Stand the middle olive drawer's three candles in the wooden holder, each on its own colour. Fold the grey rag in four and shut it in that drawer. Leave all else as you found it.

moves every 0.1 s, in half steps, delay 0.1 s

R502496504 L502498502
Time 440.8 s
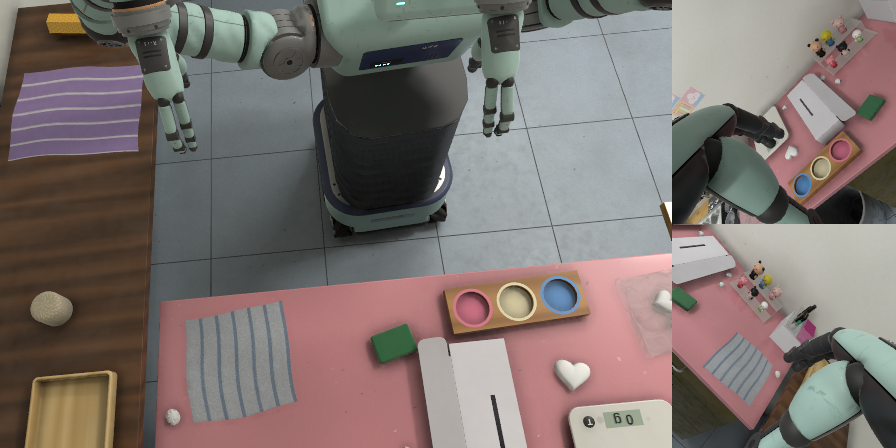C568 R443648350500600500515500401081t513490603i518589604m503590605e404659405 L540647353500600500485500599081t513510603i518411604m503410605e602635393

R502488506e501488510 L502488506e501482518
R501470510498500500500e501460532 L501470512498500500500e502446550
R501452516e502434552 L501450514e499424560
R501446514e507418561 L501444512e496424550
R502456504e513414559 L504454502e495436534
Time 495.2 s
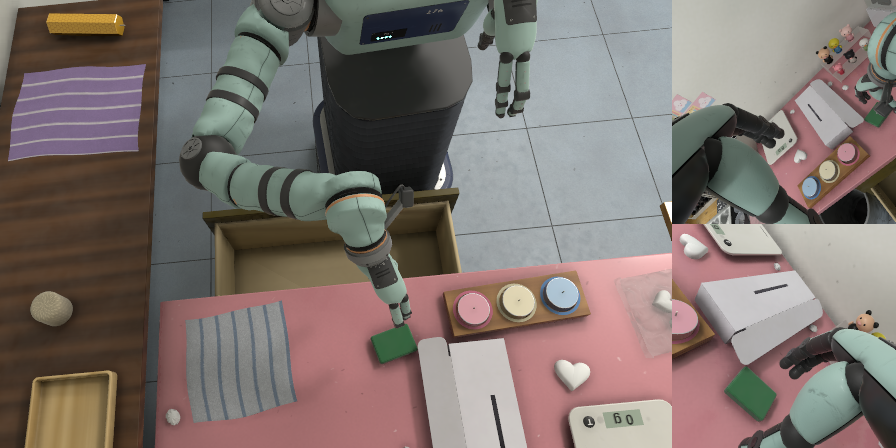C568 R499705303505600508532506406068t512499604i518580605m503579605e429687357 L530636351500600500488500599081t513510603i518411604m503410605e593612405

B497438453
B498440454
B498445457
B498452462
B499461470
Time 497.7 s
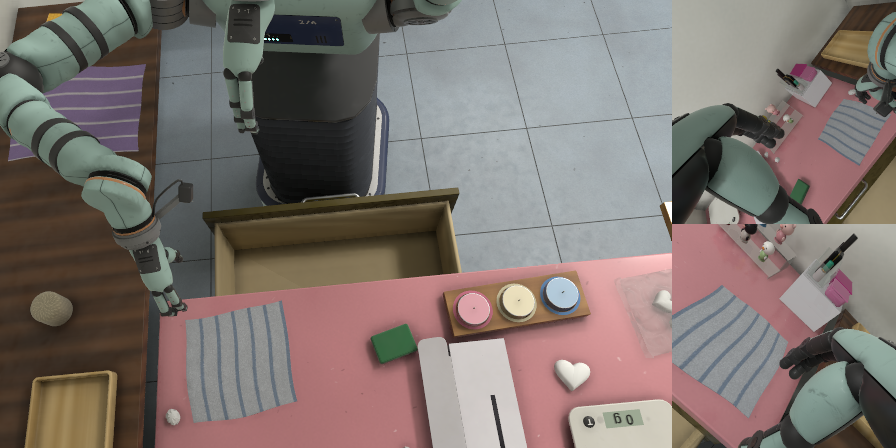C568 R427705309507600506512505401068t512499604i518580605m503579605e366666380 L467635349500600500509500600081t513510603i518411604m503410605e540613389

R501504492t500505500i500496500m500495500 L499524484500498500500t500496501i500504501m500504500e501522467
R501510484498498500500t500510500i500490500m500490500 L498552464500496502500t500490501i500510501m500510500e503542441
R504514477498498498500t500503500i500498500m500499500 L500570447499494504500t500489501i500512501m500512500e504554435
R504512475t500509500i500494500m500497500 L499580441499492504500t500487500i500512500m500512500e501552443
R503514477498500498500t500503500m500496500 L499584441498492502500t500489500i500511500m500512500e498548450
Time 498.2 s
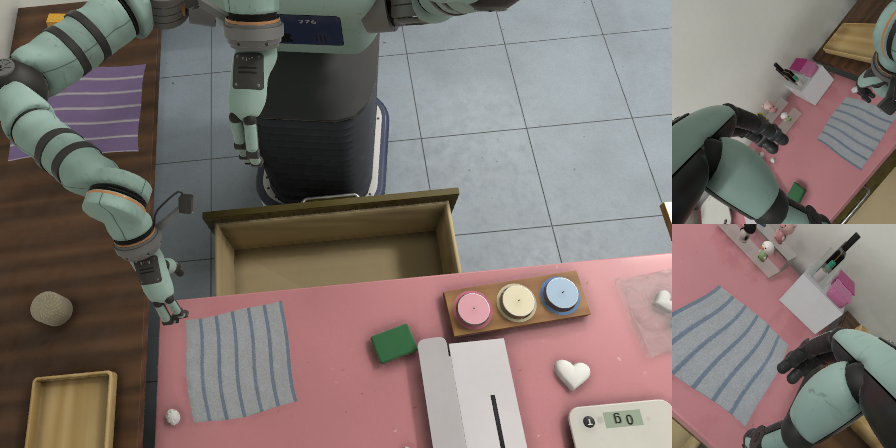C568 R427708304507600506513505401056t513506605i518574605m503574605e368668377 L466651338498600500504500600063t513499605i518424606m503422605e540622377

R503512477496498499500t500504500m500495500 L497582444498492502500t500497500i500502500m500502500
R502514475t500499500i500499500m500498500 L497582444499492504500t501483499i500511499m500507499
R504518471498498498500t500508500i500495500m500498500 L499584441499494504500t500496500i500503500m500504500
R501520467496498499500t500501500i500498500 L499584439498494502500t500489499i500507500m500505500
R503520467t500505500i500496500m500498500 L497584440498492502500t499504500i500498500m500501500
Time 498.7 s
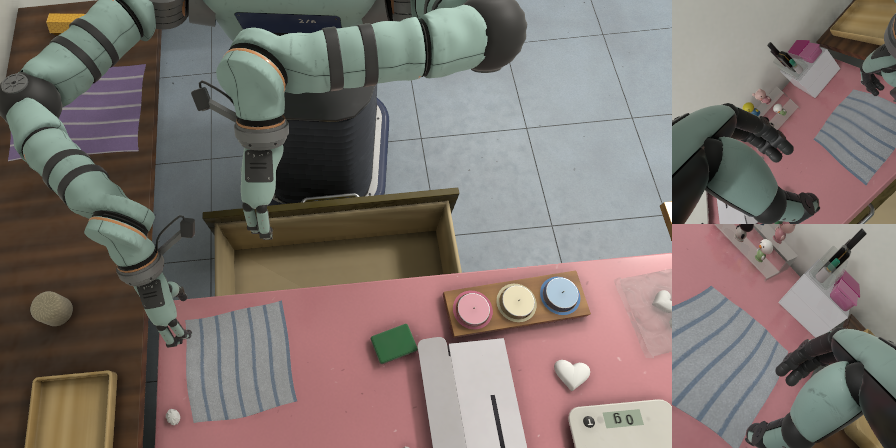C568 R428714295509600503515502401043t513512605i518568605m503569605e372673374 L466674321496600499497501600041t513486604i518433605m504432605e539635366

R504518471496498499500t500498500i500501500 L497584440499492504500
R502518471 L497582442497492505500
R502518471i500501500 L497582442497492505500t500502500
R504516471496498499500 L499582439499492504500
R504514473 L499584439498492502500
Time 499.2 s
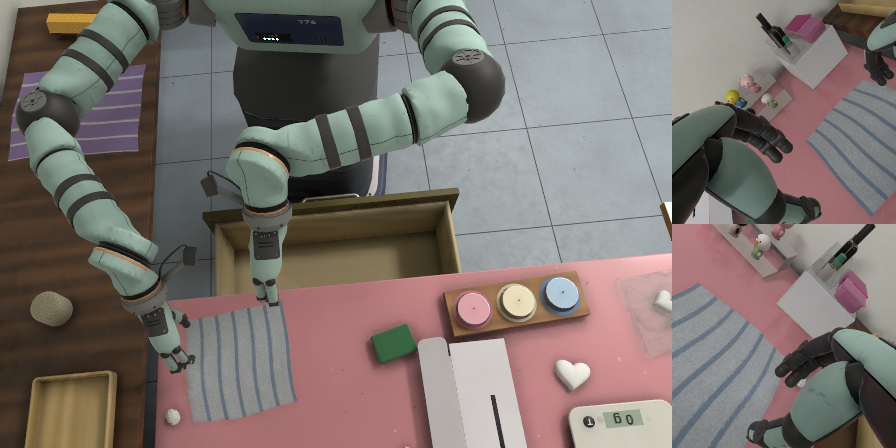C568 R428719286510599501517500401045t513511605i518568605m504568605e378678370 L464698304493600498489501599045t512489604i518432605m504432605e535650357

R503514477 L497584440496492503500
R501512482498498500500 L497582442497494505500
R500508486 L499578443497494505500
R502506488498500498500 L499564454496494503500
R502506488496500499500 L499546466496496501500
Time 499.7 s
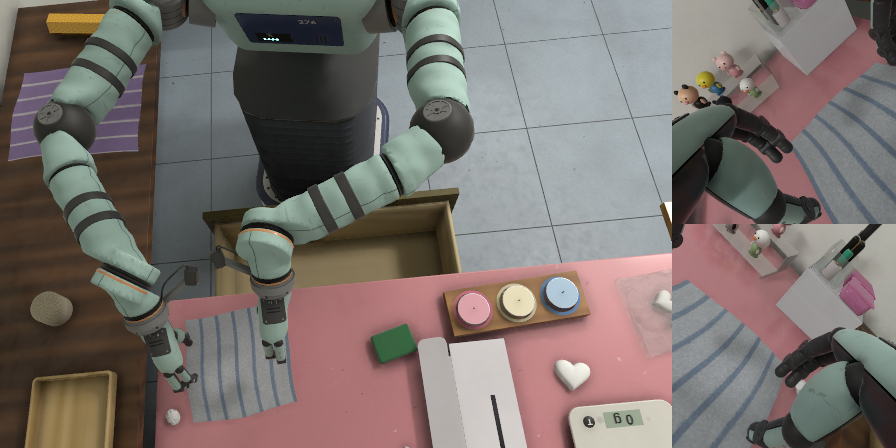C568 R429723280511599501518499402045t512511605i518568605m504568605e383681368 L464721288491600497483501599045t512489604i518432605m504431605e527667353

L499522484
L502504498
L502494502498498502500
hold
hold
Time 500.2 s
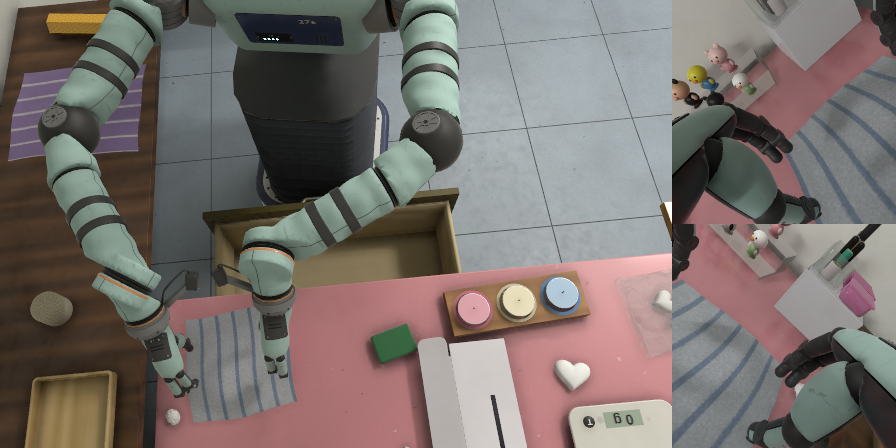C568 R429724279511599499518497402045t512511605i518568605m504568605e383682368 L463724286490599496482502598045t512489604i518432605m504432605e526669352

hold
hold
L501494504
L501492504
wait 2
L503496504
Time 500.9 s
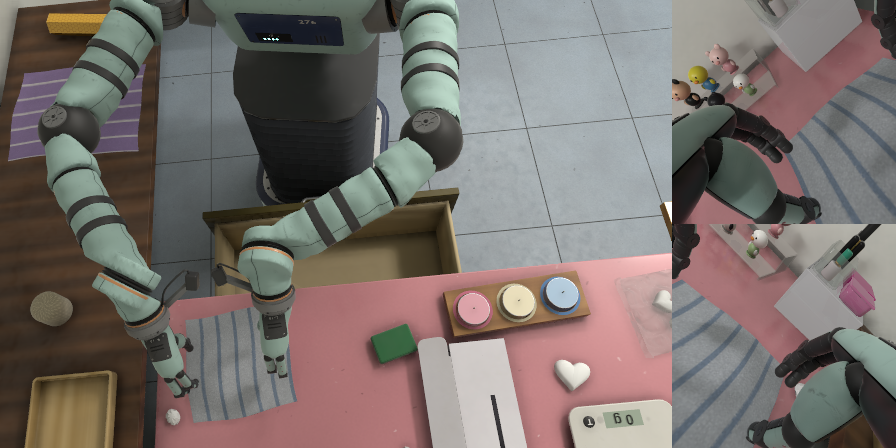C568 R429724279511599499518497402045t512511605i518568605m504568605e383682368 L463724286490599496482502598045t512489604i518432605m504432605e526669352

hold
R501504504 L503504504
R501524506 L501526504
R501538506 L501542504
R501538504 L503542504
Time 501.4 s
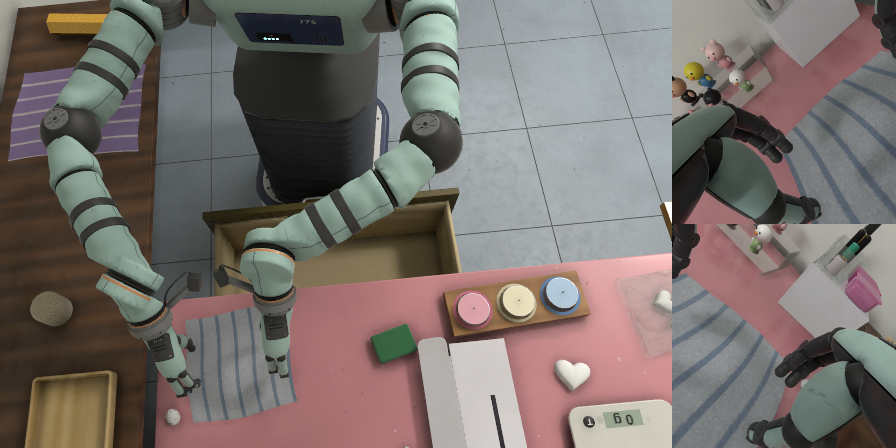C568 R429729280511599499518497402045t512511605i518568605m504568605e383685368 L463729286490599496482502598045t512489604i518432605m504432605e526672352

R501530504e510514496 L503532504
R501518504500500500500e510508496 L501520504
R501508504 L501510504
R503504504
L503500504
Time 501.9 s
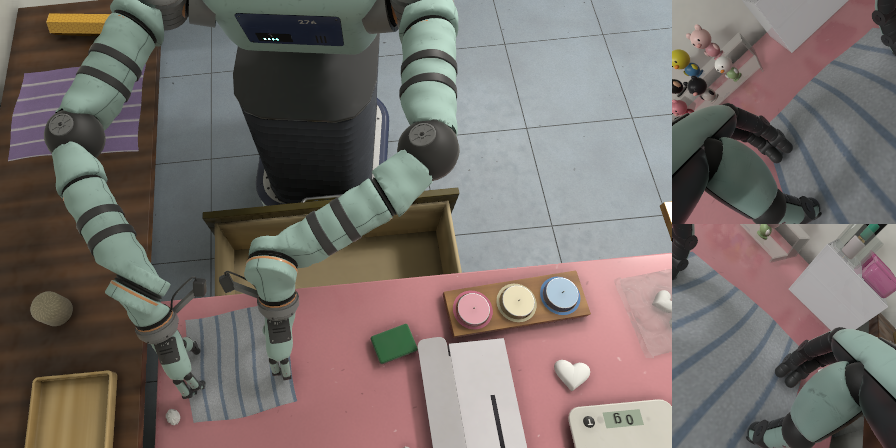C568 R429735280511599499518497402045t512511605i518568605m504568605e383686368 L463735286490599496482502598045t513489604i518432605m504431605e526675352

hold
Lt500501500m500501501
Rt501504500i500496500m500495500 Lt500496500i500505500m500504500
Rt500505500i500495500 Lt500495500m500505500
Ri500495500m500495500 Li500505500m500505500
Rt500505500i500495500m500495500 Lt500496500i500505500m500505500
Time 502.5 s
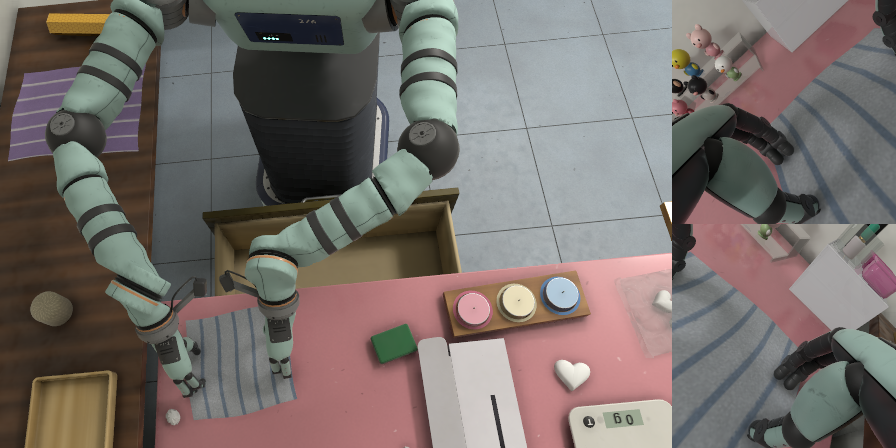C568 R429735280511599499518497402038t512513605i518564605m504564605e384686368 L464735286490599496482502598038t513486604i518436605m504435605e526675352

R500500502i500495500m500495500 Lt500496500i500505500m500504500
Rt500505500i500495500m500495500 Lt500496500i500505500m500505500
Rt500505500i500495500m500495500 Lt500496500i500505500m500504500
Rt500505500i500494500m500495500 Lt499496500i500505500m500504500
Rt500506500i500494500m500495500 Lt499496500i500505500m500504500
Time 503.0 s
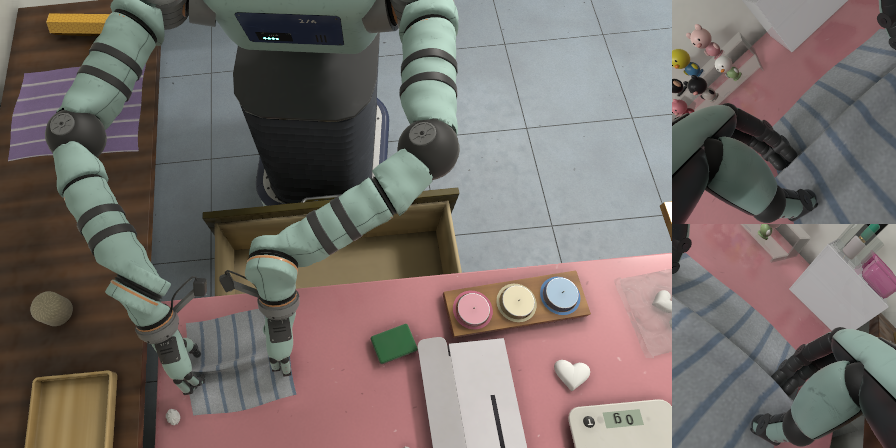C568 R429735280511599500518498402026t513518605i518556606m504557605e384686368 L464735286490599496482502598027t513482605i518444605m504442605e526675352

Rt500506500i500494500m500495500 Lt499495500i500505500m500504500
Rt500506500i500494500m500495500 Lt500495500i500505500m500504501
Rt500506500i500494500m500495500 Lt500495500i500505500m500504501
Rt500506500i500494500m500495500 Lt500495500i500505500m500504500
Rt500506500i500494500m500495500 Lt500495500i500505500m500505500
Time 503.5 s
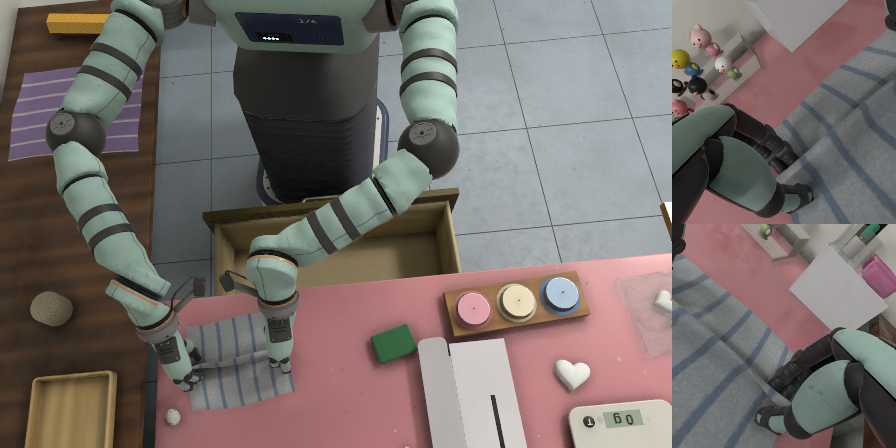C568 R429735280511599499518497402011t513525605i518547606m504549605e384686368 L464735286490599496482503598015t513477605i518451605m504448605e526675352

Rt500507499i500493499m500495500 Lt500495500i500506500m500505500
Rt500507499i500493498m500495500 Lt500494500i500506500m500504500
Rt500506499i500494498m500495500 Lt500494500i500506499m500504500
Rt500505500m500496501 Lt500494499i500506498m500504500
Rt500501500m500495500 Lt500494499m500504500
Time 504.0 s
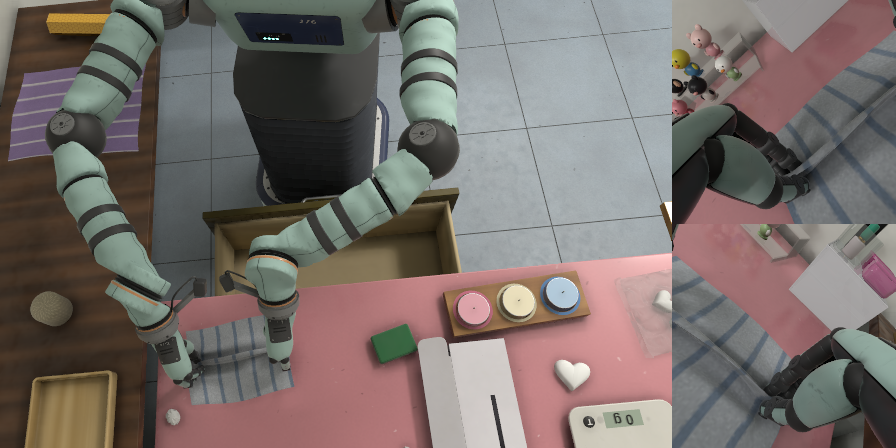C568 R429735280511599499518497402000t513530605i518542605m504542605e384686368 L464735286490599496482502598001t513470605i518458605m504455605e526675352

Rt500503499i499499500m500499500 Lt499493500i500504499m500504501
Rt500509498i499496499m500498499 Lt499498500m500504501
Rt501513496i499494498m500498498 Li499500500m500505500
Lt500493498i499503499m500501499
Ri499493497 Lt500488497i499505498m500501499
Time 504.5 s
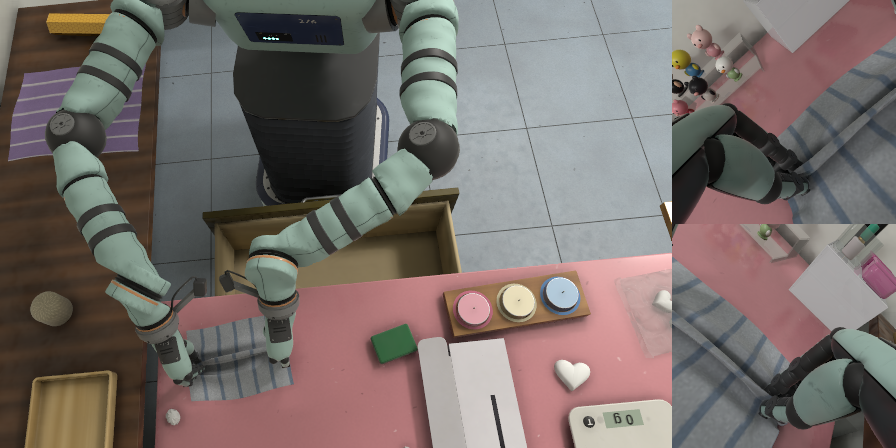C568 R429735280511599499518497402000t513531605i518542605m503541605e384686368 L463735286490599496482503598000t513470606i518457606m504459605e526675352

Lt501485495i499507497m500502498
Rm500497499 Lt501486496
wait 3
R500472502 L502474502e496486501
R500444502 L502446502e498470502
R501426504 L501428504m500503499
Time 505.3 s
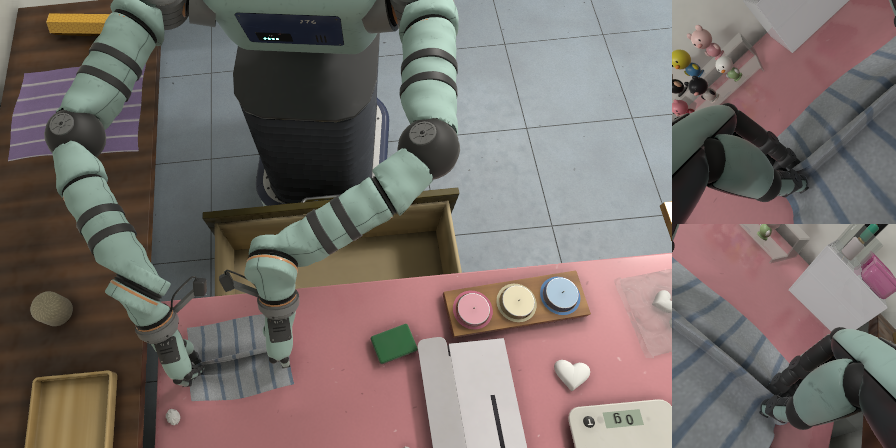C568 R429731279511599499518497402000t513531605i518542605m503541605e383684368 L464731286490599496482502598000t513468606i518456606m504458605e526671352

R500422510 L502424510500502498500
R500426528500502500500 L500426524
R498436549500504500500 L497436543500502500500
R496458576502504500500 L495458570500506500500
R493480598502506500500 L495480594500508500500
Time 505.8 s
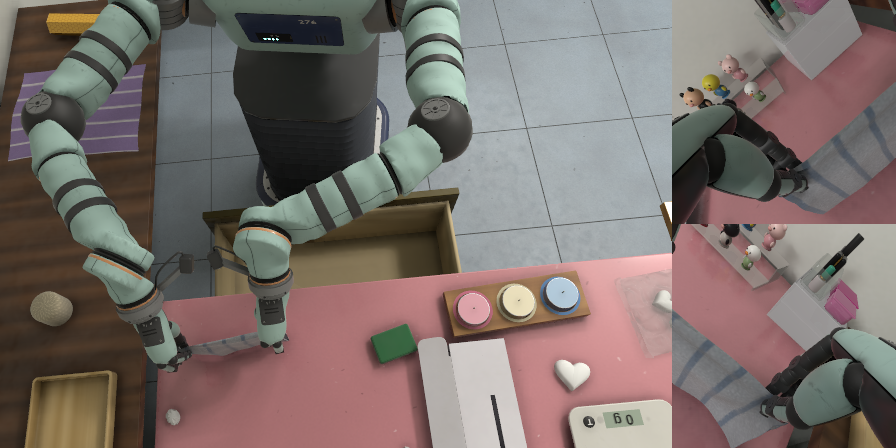C568 R428713287511599498516497401000t513531605i518542605m503541605e374674373 L463713293490599495484503599000t513468606i518456606m503458606e531660354

R493494608502508500500 L494492604502506500500e524472508
R493500608502506500500e443480547 L494498604502506500500e514470510
R492508604502506500500 L493512598502508500500
R494520594504506499500 L495530584502506500500
R497548561 L498554551
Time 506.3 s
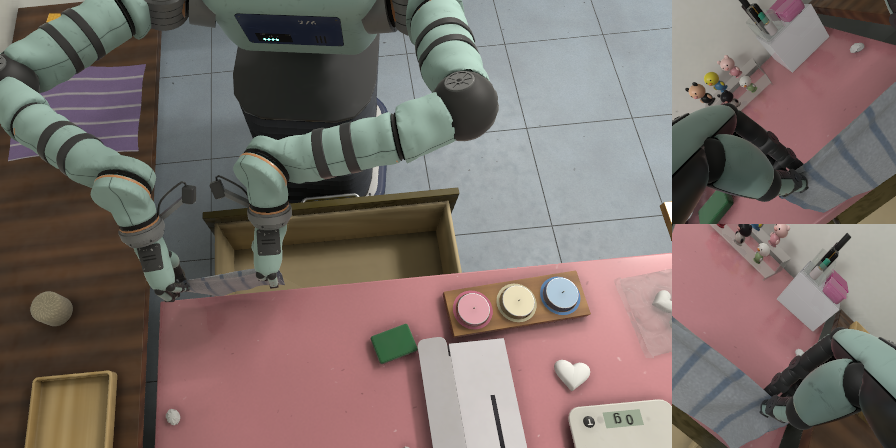C568 R426713315511599497510496401000t513531605i518542605m503541605e358669386 L461714319490599495491504599000t513468606i518456606m503458606e535654356

R500570524 L500570514
R502568486 L505562479
R506550459 L505544455502502500500
R508530446 L507526444
R507516440 L509514440
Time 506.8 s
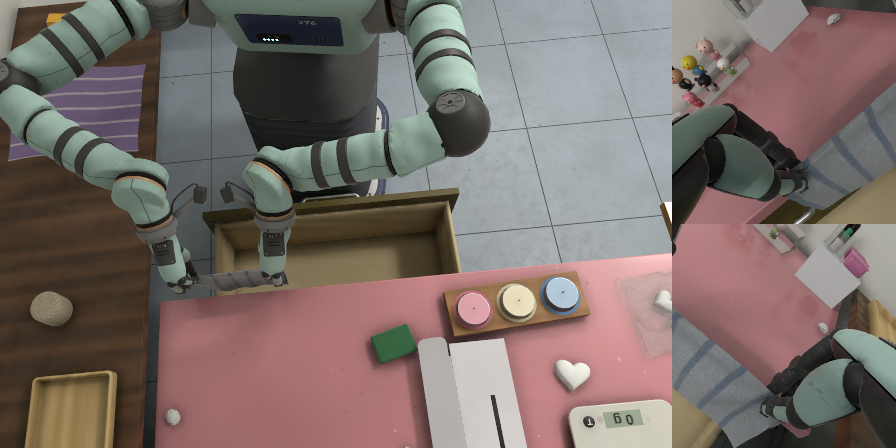C568 R426729314511599499509498400000t513531605i518542605m503541605e360678383 L461729317491600497492502600000t513468606i518456606m503458606e534664353

R507508438 L507508440
R505508441 L505506443
R505508443498502500500 L505506443
R505506444 L505506444
R506504450 L507504452
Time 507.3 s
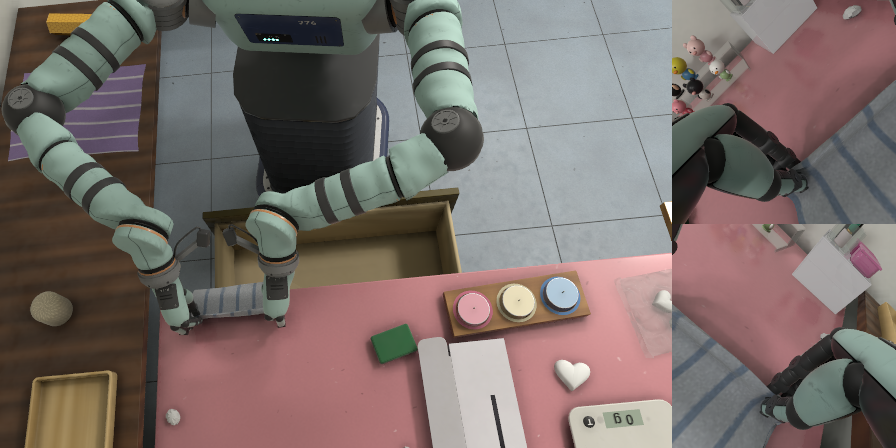C568 R427732297511599500508499400000t513531605i518542605m503541605e370682375 L462732300491600497492502600000t513468606i518456606m503458606e532671352

R506502459 L506502461
R504498475e524502486 L504498477
hold
hold
hold
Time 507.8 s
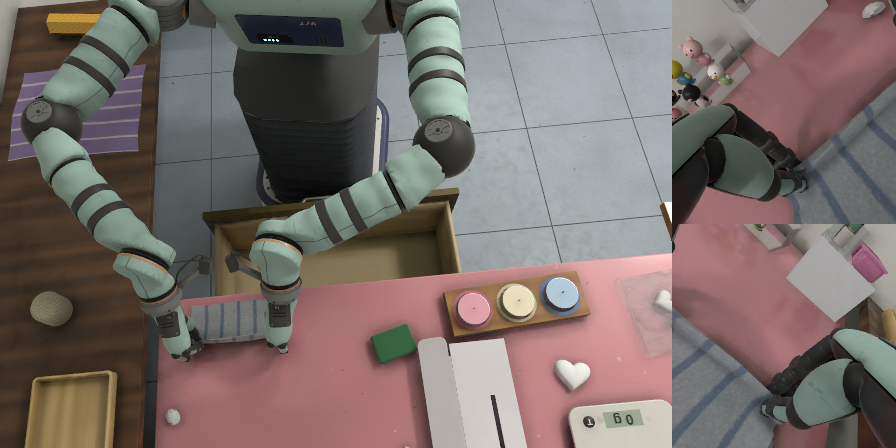C568 R428733290511599499508498400000t513531605i518542605m503541605e375683372 L463733293490599497492503600000t513468606i518456606m503458606e531673352

hold
R500496502t500503499i500501500m500504500 L500496502t500495498i500501500m500496500
Rt500489500i500515501m500513500 Lt500510500i501486501m500484501
R500494500t500480500i500524500m500522500 L500496500t500520499i500478500m500480500
R502492490t500479500 L502492490t500522499i500479499m500479499
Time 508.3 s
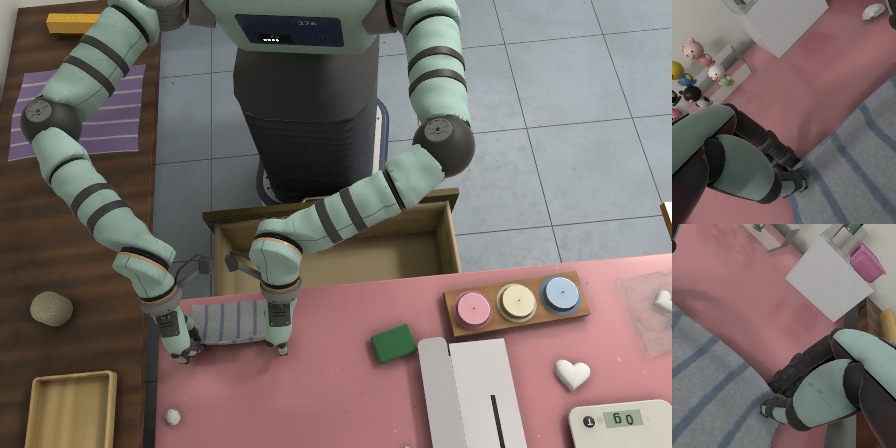C568 R428733289511599499508498400016t513524605i518553606m503552605e375683372 L463733292490599496492503600016t513474605i518447607m503445606e531673352

R503486479i500515499m501516500 L505486479t500515499i500485498
R504464477 L504464477i500493499e488490502
R502440486 L501444484498502500500m500497500e488478502
R488426512m500502500 L495444495498514500500
R474424541 L491460506500526500500
